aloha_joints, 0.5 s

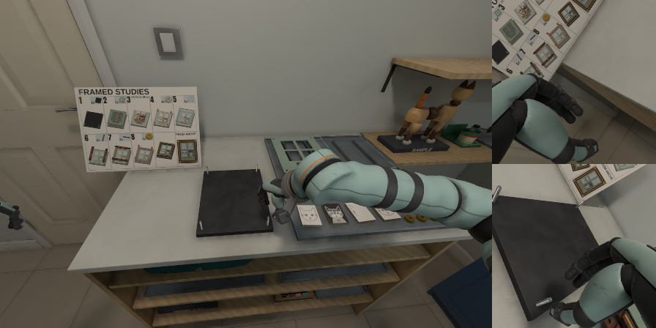R joints 75 61 -54 126 85 -91 83, 481 -104 95, 0 0 -100, 90 43 0, 30, tips 13 18 104, 18 61 105, 4 61 105. L joints 48 123 -52 116 126 -36 3, 440 447 122, 0 0 -100, -97 25 0, 30, tips 12 -18 104, 17 -61 105, 4 -61 105. Torso joints 190. Base. Head -6 27. Camera 186 -8 472, 78 -9 -62, -10 -100 2
[0.831, 2.151, -0.912, 2.019, 2.204, -0.625, 0.049, 0.38, 0.012, -0.018, 0.104, 0.017, -0.061, 0.105, 0.004, -0.061, 0.105, 1.317, 1.069, -0.944, 2.203, 1.486, -1.583, 1.443, 0.37, 0.013, 0.018, 0.104, 0.018, 0.061, 0.105, 0.004, 0.061, 0.105, 0.190, 0.000, 0.000, 0.000, -0.099, 0.471]

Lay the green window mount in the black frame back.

[0.828, 2.143, -0.901, 2.015, 2.200, -0.640, 0.063, 0.38, 0.012, -0.018, 0.104, 0.017, -0.060, 0.105, 0.004, -0.061, 0.105, 1.310, 1.072, -0.940, 2.196, 1.484, -1.572, 1.428, 0.37, 0.013, 0.018, 0.104, 0.018, 0.061, 0.105, 0.003, 0.061, 0.105, 0.190, 0.071, -0.036, 0.000, -0.099, 0.470]
